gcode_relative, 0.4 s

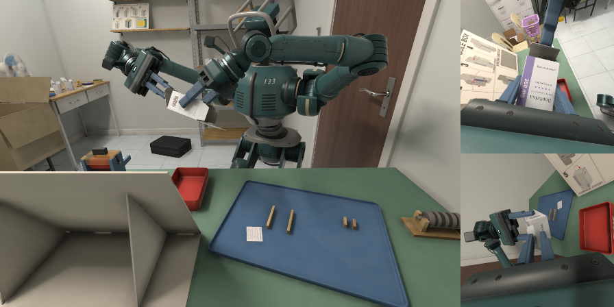R 544 -76 304, 9 90 -43, 42 -43 -80, 13. L 546 6 277, 37 -68 -63, -90 -10 -42, 59. Base. Camera 1014 382 424, -78 -44 -44, -48 88 -3

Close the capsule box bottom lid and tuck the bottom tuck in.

T1 G91 G1 X0.5 Y-16.8 Z2.2 A-3.2 B-0.2 C-1.1 S13.0
T2 G91 G1 X0.0 Y0.0 Z0.0 A0.0 B0.0 C0.0 S53.1
